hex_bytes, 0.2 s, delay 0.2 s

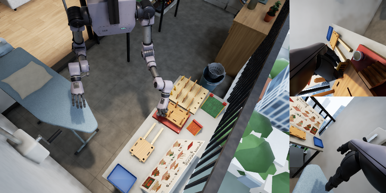R -355 1121 633, 0 91 -41, 32 -39 -87, 96, tips 15 -12 123, 26 105 124, 5 106 125, -16 106 122, -40 102 103. L 230 1295 648, 41 84 -36, 67 -1 75, 19, tips 15 -30 124, 22 -63 126, 5 -64 125, -11 -41 65, -27 -38 59. Base. Camera 1381, 5 85 52, 100 -6 0

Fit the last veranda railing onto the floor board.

80080080080080080000080080080080080080080080080080080080080080080078286469F76D8106F6CDC800800800800800800800800800800800800800800800800800800
